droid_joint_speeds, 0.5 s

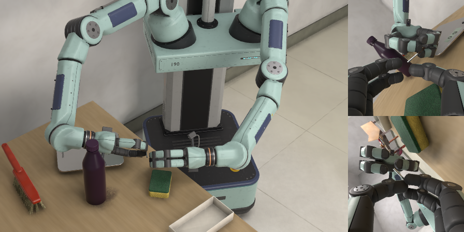R joints 47 64 18 60 -4 107 54, 626 -363 97, 9 96 -26, -64 -14 -75, 0, tips 0 -7 158, 15 6 159, -15 5 159. L joints -3 111 71 31 -18 63 -81, 676 -360 94, -9 -100 -1, -70 7 -71, 10, tips 0 17 158, 15 -16 160, -15 -16 160. Torso joints 500. Camera 1993 -596 1390, -75 18 -64, 20 98 4

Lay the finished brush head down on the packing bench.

[-0.03, -0.13, -0.06, 0.16, 0.01, -0.21, 0.02, 1.00, 0.000, 0.000, 0.000, 0.000, 0.000, 0.000, 0.000, 0.000, 0.000, 0.25, -0.12, -0.08, 0.21, -0.03, 0.07, 0.01, 0.93, 0.000, 0.000, 0.000, 0.000, 0.000, 0.000, 0.000, 0.000, 0.000, 0.000]
